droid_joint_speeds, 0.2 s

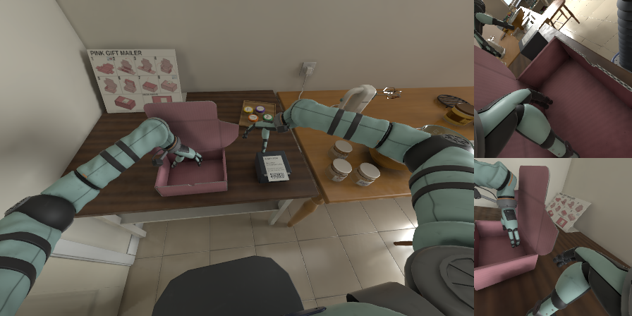R joints 63 66 -59 97 111 -49 27, 541 -166 143, -23 38 -89, 87 49 -1, 81, tips 13 -11 103, 18 89 104, 3 89 105. L joints 61 35 -48 80 95 -87 -13, 548 99 54, 5 25 -97, -13 96 25, 81, tips 13 10 103, 17 -89 104, 3 -90 105. Torso joints 215. Base. Head -11 43. Camera 158 -17 579, 59 -14 -79, -19 -98 3

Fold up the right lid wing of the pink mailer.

[0.01, -0.13, 0.01, -0.25, 0.14, 0.13, 0.31, 0.00, 0.000, 0.000, 0.000, 0.000, 0.000, 0.000, 0.000, 0.000, 0.000, -0.10, -0.18, -0.03, -0.31, -0.21, 0.23, -0.29, 0.00, 0.000, 0.000, 0.000, 0.000, 0.000, 0.000, 0.000, 0.000, 0.000, 0.000, 0.000, 0.000, 0.00, 0.00, 0.00]
